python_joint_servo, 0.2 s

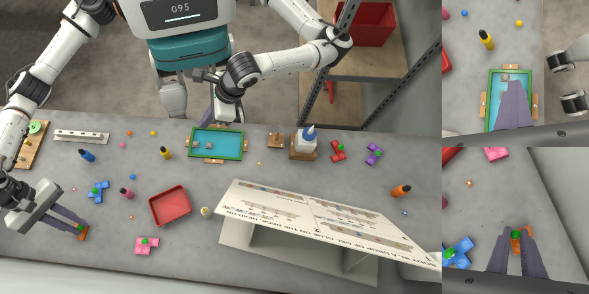R joints 65 49 -42 60 -101 85 -42, 626 -403 832, 32 31 -89, 69 -72 0, 17. L joints 79 29 -66 105 -83 86 -23, 411 0 898, -7 -44 -89, -99 13 1, 0. Torso joints 245. Base. Camera 806 25 1601, -40 1 -92, 18 98 -6
right.servo_j([1.140, 0.856, -0.739, 1.045, -1.761, 1.488, -0.735])
right.gripper.move(0.017)
left.servo_j([1.382, 0.513, -1.149, 1.831, -1.453, 1.506, -0.400])
left.gripper.move(0.000)
torso.move(0.245)
base.move(0.000, 0.000, 0.000)

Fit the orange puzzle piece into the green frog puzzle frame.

right.servo_j([1.181, 0.856, -0.741, 1.056, -1.764, 1.525, -0.704])
right.gripper.move(0.000)
left.servo_j([1.398, 0.537, -1.164, 1.899, -1.447, 1.547, -0.343])
left.gripper.move(0.040)
